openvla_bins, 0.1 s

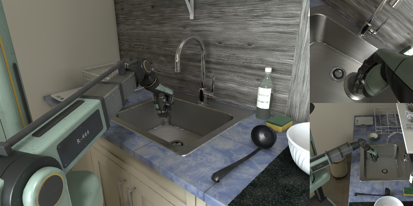R 35 32 1047, 5 94 34, 82 -24 53, 11, tips 15 33 124, 24 59 125, 5 60 125, -10 42 56. Camera 637, -6 -93 -35

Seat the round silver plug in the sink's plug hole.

137 136 144 127 118 124 0 128 128 128 128 128 128 128 128 128 128 128 128
